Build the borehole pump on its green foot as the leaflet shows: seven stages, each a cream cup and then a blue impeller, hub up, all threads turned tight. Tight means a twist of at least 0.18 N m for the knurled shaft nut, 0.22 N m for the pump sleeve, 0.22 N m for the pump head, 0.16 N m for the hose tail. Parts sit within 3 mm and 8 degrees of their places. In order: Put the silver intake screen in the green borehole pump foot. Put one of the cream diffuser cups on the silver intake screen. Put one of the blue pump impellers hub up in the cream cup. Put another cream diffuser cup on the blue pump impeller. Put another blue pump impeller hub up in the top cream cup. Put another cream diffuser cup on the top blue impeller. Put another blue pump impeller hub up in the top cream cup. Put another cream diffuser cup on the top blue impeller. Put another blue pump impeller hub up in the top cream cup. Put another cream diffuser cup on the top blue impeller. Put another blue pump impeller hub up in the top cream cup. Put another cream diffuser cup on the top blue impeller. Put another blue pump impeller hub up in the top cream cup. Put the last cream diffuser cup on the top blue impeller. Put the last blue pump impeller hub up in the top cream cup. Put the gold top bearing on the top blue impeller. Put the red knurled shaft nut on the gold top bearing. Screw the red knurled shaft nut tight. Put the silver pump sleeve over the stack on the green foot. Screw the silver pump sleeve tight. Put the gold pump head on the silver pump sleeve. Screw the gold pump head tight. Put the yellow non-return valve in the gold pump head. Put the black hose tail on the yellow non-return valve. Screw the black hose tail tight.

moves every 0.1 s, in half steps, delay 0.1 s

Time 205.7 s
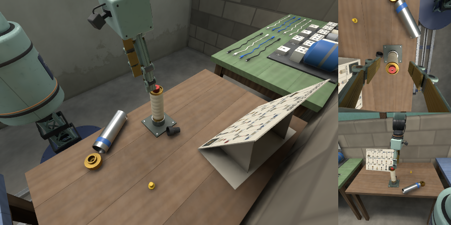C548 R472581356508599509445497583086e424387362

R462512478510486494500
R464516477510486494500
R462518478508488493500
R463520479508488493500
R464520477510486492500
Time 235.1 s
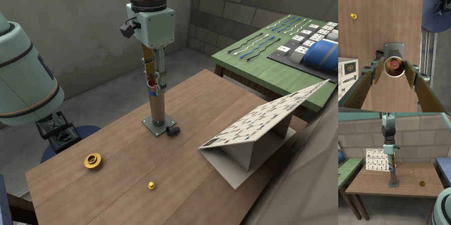C548 R482592362500600500460500592059e439398372

R500500500500570500513
R500500500500538500500
R500500500500510500500
hold
hold
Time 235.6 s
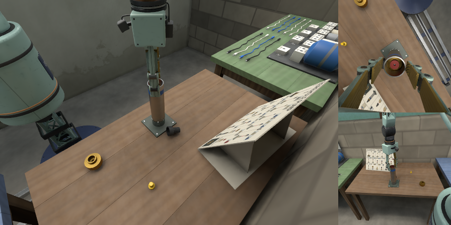C548 R482592362500600500499500600072e439398372

hold
R500500500500466500500
R500500500500432500500
R500500500500420500500
R500500500500418500500
R500500500500420500500
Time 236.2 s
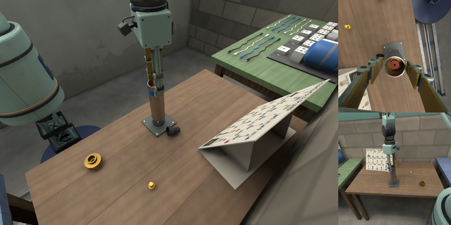C548 R482592362500600500459500591072e439398372

R500500500500420500500
R500500500500420500500
R500500500500420500500
R500500500500420500500
R500500500500420500500
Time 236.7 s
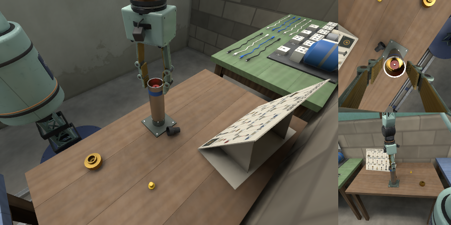C548 R482592362500600500407500536072e439398372

R500500500500420500500
R500500500500420500500
R500500500500420500500
R500500500500420500500
R500500500500420500500
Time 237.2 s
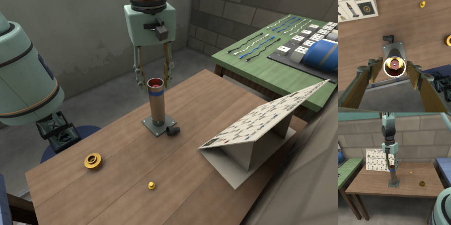C548 R482592362500600500408500461072e439398372

R500500500500422500500
R500500500500422500500
R500500500500420500500
R500500500500420500500
R500500500500420500500
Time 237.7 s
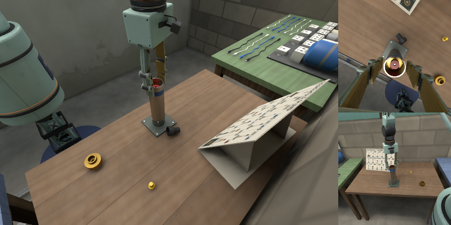C548 R482592362500600500462500408072e439398372

R500500500500420500500
R500502500500420500500
R500502500500420500500
R500500500500420500500
R500498500500420500500
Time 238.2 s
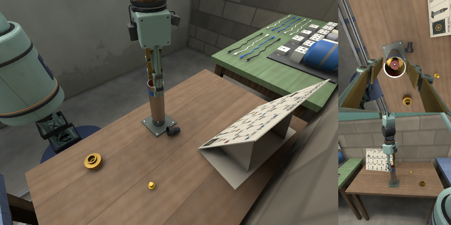C548 R482592362500600500544500410072e439398371

R500500500500420500500
R500500500500420500500
R500500500499422498500
R500500500499420498500
R500500500500420500500
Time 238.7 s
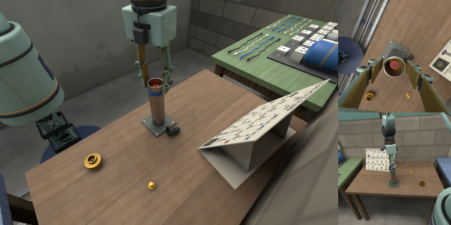C548 R482592362500600500592500460072e439398372

R500500500500422500500
R500500500500422500500
R500500500500420500500
R500500500500420500500
R500500500500420500500
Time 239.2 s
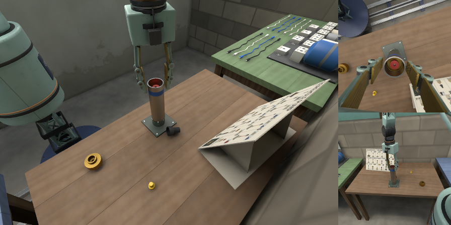C548 R482592363500600500594500535072e439398372

R500500500500420500500
R500500500500420500500
R500500500500432500500
R500500500500462500500
hold
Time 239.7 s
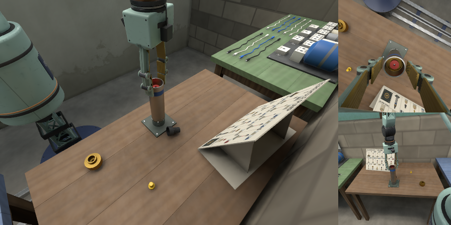C548 R482592363500600500545500589072e439398372

hold
R500500500500502500478
hold
hold
hold
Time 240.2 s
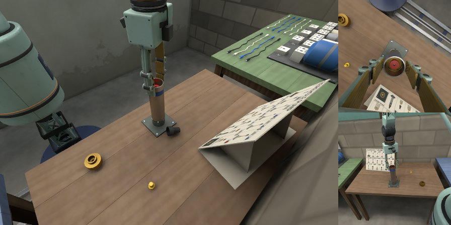C548 R482592363500600500541500591061e439398372

hold
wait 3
R500500500500534500500
R500500500500568500500
R500500500500580500500
R500500500500580500500
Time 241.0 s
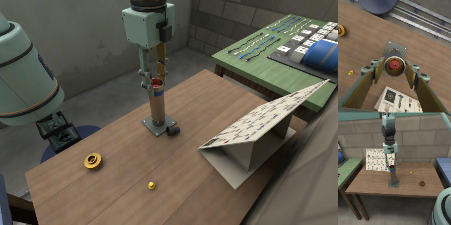C548 R482592362500600500568500573059e439398372

R500502500500582500500
R500502500500582500500
R500502500500580500500
R500502500500580500500
R500502500500580500500
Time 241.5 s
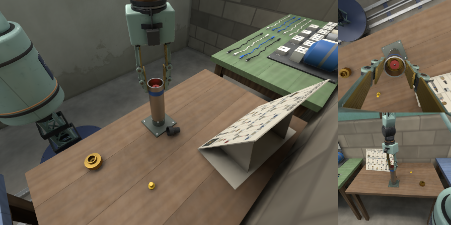C548 R482592362500600500600500503059e439398371

R500502500500578500500
R500502500500578500500
R500502500500580500500
R500502500500580500500
R500502500500580500500
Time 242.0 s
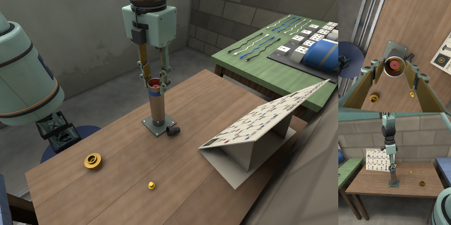C548 R482592362500600500579500439059e439398371

R500502500500580500500
R500502500500580500500
R500500500500580500500
R500500500500580500500
R500500500500580500500
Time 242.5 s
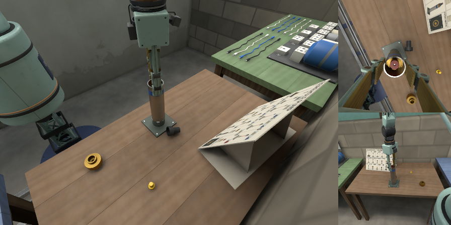C548 R482592362500600500513500401059e439398372

R500502500500580500500
R500502500500580500500
R500502500500580500500
R500500500502580499500
R500500500502580499500
